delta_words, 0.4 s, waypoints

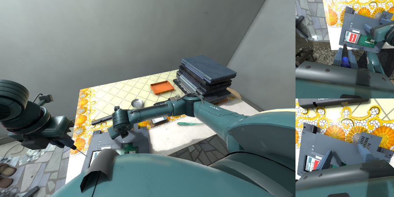R -146 523 256, -22 95 21, 81 6 58, 80. L -273 342 131, 0 100 0, 100 0 10, 17. Base. Head -20 45. Camera 573, 0 71 71, 100 0 0

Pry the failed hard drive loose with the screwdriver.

R left 59 near 66 tipaway 6 ccw 33 tipleft 8 L down 11 close 17 B500500500
